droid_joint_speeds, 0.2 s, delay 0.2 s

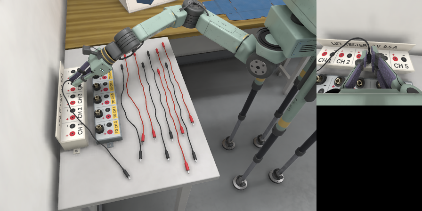R joints 50 101 -81 94 -116 54 46, 956 16 125, 82 13 -55, 16 -99 0, 10. Torso joints 570. Base. Camera 728 667 772, -7 -61 -79, -99 12 0

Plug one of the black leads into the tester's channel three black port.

[-0.18, -0.05, -0.05, -0.27, -0.08, -0.05, -0.02, 0.93, 0.000, 0.000, 0.000, 0.00]
